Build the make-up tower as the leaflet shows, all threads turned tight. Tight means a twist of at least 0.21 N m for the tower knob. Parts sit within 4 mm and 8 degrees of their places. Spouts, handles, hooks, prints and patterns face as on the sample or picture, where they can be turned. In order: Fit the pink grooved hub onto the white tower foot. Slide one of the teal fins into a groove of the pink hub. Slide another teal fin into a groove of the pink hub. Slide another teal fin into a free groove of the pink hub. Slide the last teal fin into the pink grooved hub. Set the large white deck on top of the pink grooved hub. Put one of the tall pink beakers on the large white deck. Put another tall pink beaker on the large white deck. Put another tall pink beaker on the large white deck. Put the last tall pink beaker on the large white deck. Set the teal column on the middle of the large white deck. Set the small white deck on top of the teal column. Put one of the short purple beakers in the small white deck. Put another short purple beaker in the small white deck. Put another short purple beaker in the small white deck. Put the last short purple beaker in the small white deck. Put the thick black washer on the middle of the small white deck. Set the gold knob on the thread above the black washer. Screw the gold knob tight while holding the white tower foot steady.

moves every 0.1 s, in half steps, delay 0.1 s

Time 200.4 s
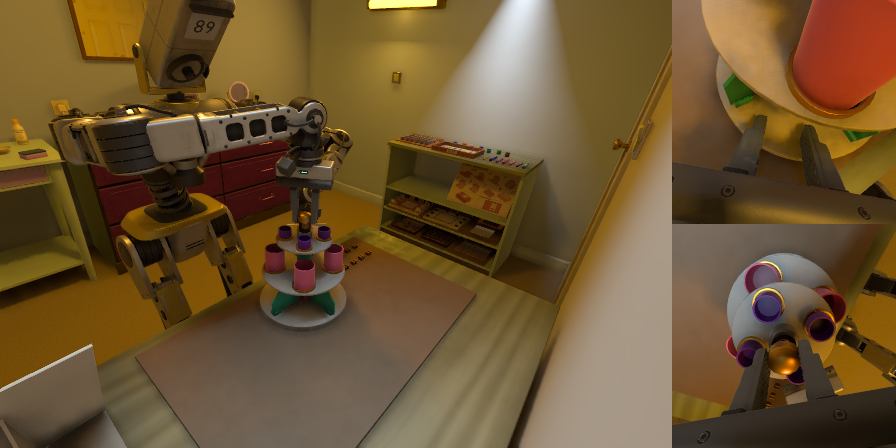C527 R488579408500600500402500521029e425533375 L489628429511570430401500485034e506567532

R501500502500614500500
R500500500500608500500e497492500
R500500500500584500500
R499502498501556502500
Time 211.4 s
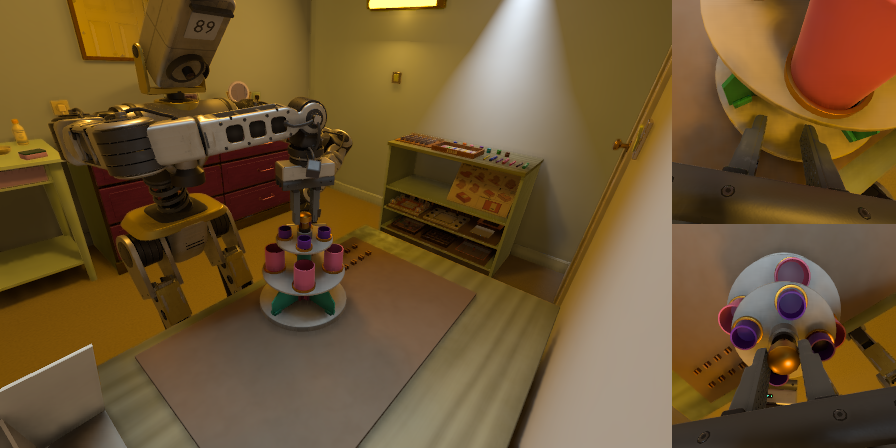C527 R488580408500600499410500457029e425534374 L489628429511570429401500485034e505567532

R502500499500528500500
R500502500500518500500
R500502500
hold
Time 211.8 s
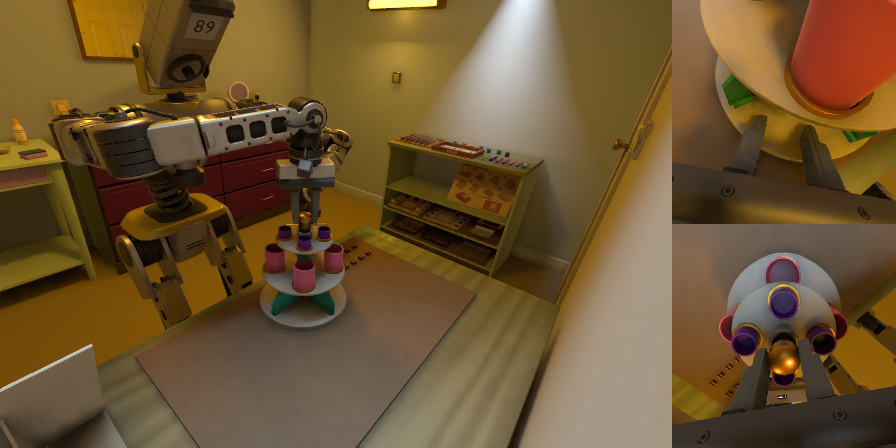C527 R488579408500600499404500472029e425534374 L489628429511570429401500485034e505567532

hold
R500502500501516502500
R500502500501526502500
R502502499500530500500
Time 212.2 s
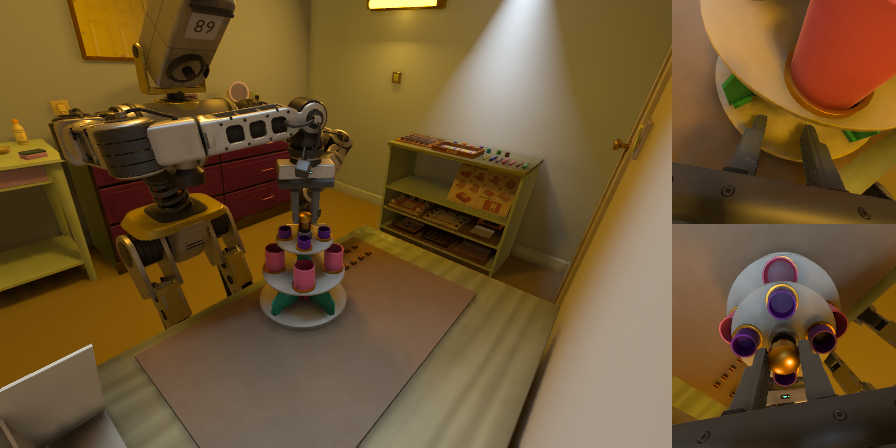C527 R488579408500600500402500478029e425535375 L489628429511570429401500485034e505567532

R502502499500530500500e497492500
R500500500500528500500
R500500500500526500500
R500502500500518500500
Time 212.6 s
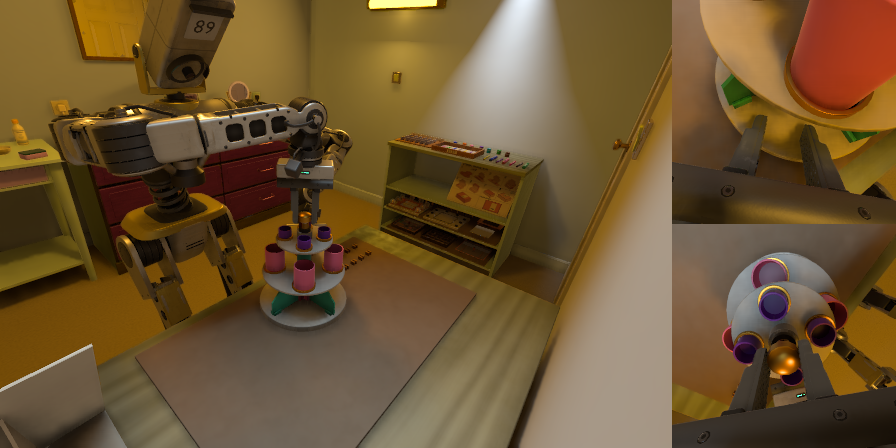C527 R488579408500600500400500497029e425533375 L489628429511570429401500485034e505567532

R500502500500510500500
hold
hold
R500502500500504500515
hold
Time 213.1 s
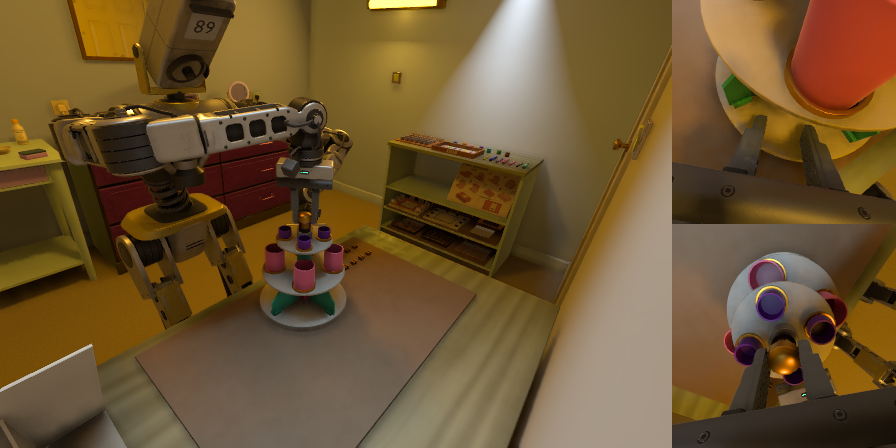C527 R488580408500600500400500502028e425533375 L489628429511570429401500485034e505567532

hold
R502500499
R502490499 L502500506
R499476498 L501486514
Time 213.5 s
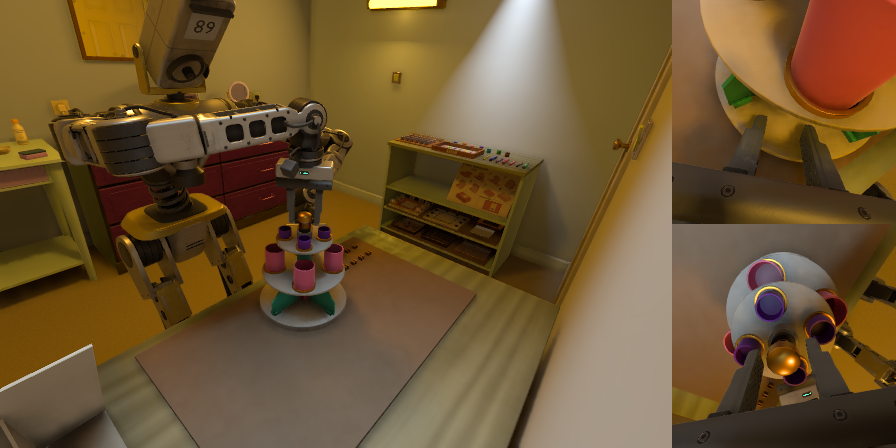C527 R488580408500600500400500503043e425534374 L489628429511570429401500485034e505567532

R492456496 L505470529
R484438489 L517460548
R467432477 L532452561
R448438462e453466465 L543444565
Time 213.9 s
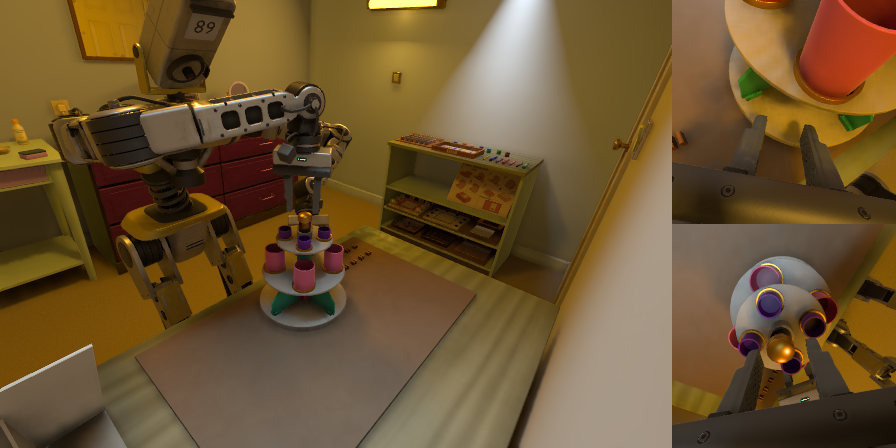C527 R486571407500600500400500504043e423530374 L491623435511570430401500485034e504562539

R431454450e431460452 L541440559
R420472443e419474447 L535442549
R416490441e416494446 L527456535
R416500441 L520470523
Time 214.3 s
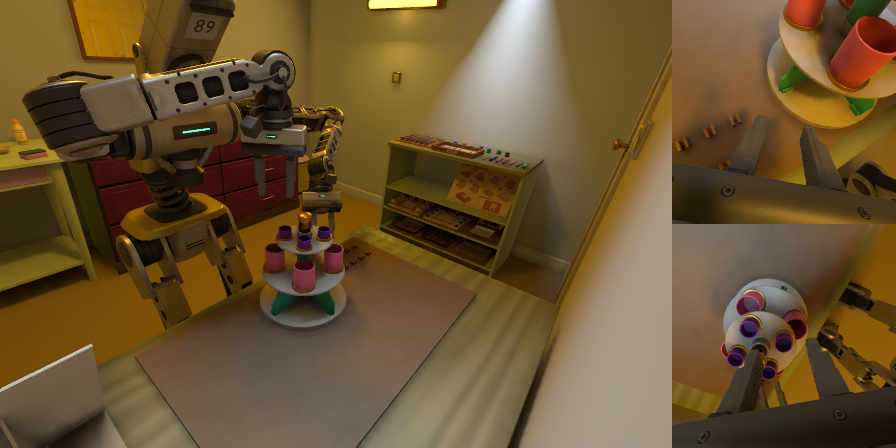C527 R472561397500600500400500504043e410523365 L499610448511570429401500485034e497550555

R426506446 L511484511
R437512455 L505494506
R454518467
R474520482
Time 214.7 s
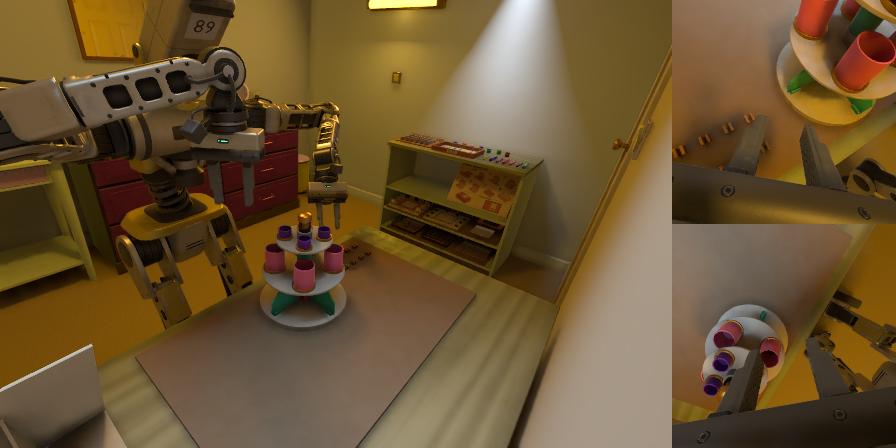C527 R456562386500600500400500503043e393525355 L502606451511570430401500485034e494548560

R490516493
R496508498
hold
R500500500
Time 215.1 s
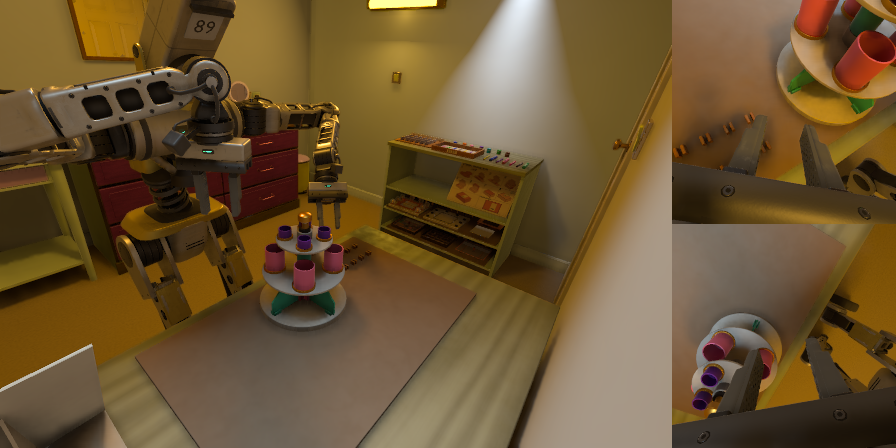C527 R452565383500600500400500503043e389528353 L502606451511570430401500485034e494548560

hold
hold
hold
hold
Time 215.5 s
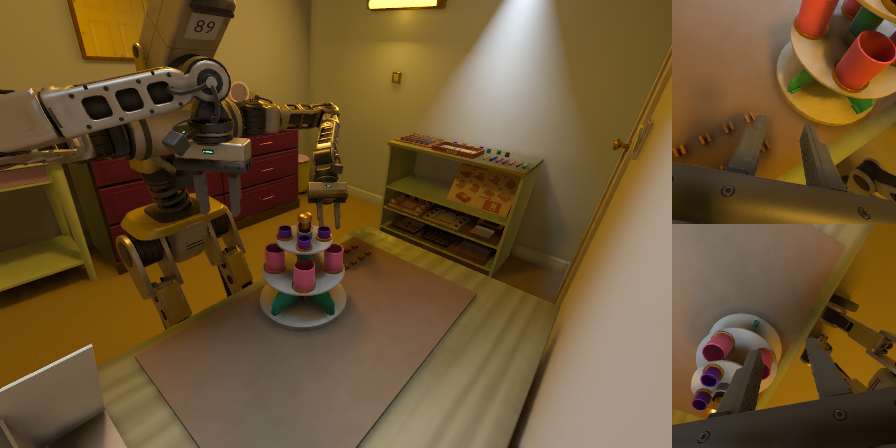C527 R452565383500600500400500503043e389528353 L502606451511570430401500485034e494548560

hold
hold
hold
hold
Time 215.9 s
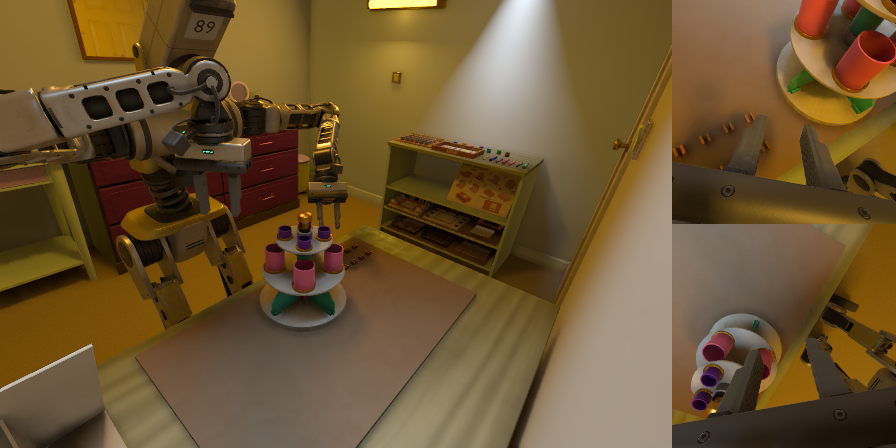C527 R452565383500600500400500503043e389528353 L502606451511570430401500485034e494548560

done
